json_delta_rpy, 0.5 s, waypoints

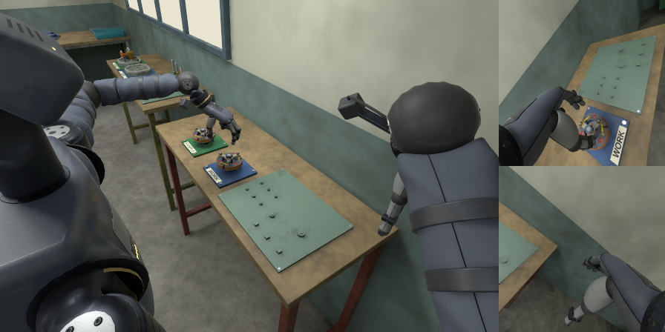R 506 -275 355, 0 0 -100, 100 0 0, 96, tips 15 -12 123, 21 106 124, 4 106 125, -13 107 122, -28 104 102. L 519 364 166, 1 -1 -100, -75 66 -1, 63, tips 15 -8 124, 24 -85 126, 6 -85 125, -10 -40 66, -21 -39 59. Base. Camera 131 -389 672, 45 67 -60, 83 -56 0

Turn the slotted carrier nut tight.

{"right": {"position": {"x": -0.1, "y": 0.0, "z": 0.2}, "thumb": {"thumb_x": 0.0, "thumb_y": 0.1, "thumb_z": 0.0}}, "left": {"position": {"x": -2.7, "y": -1.2, "z": 2.5}, "rotation": {"roll": 0.2, "pitch": 0.3, "yaw": -1.9}, "thumb": {"thumb_x": 0.1, "thumb_y": -0.1, "thumb_z": 0.0}, "index": {"index_x": 0.0, "index_y": -0.2, "index_z": 0.0}, "middle": {"middle_x": 0.0, "middle_y": -0.2, "middle_z": 0.0}, "ring": {"ring_x": -0.1, "ring_y": 0.2, "ring_z": -0.2}, "little": {"little_x": 0.2, "little_y": 0.0, "little_z": 0.1}}, "base": {"forward": -0.1, "left": 0.0, "turn_left": 0.0}}
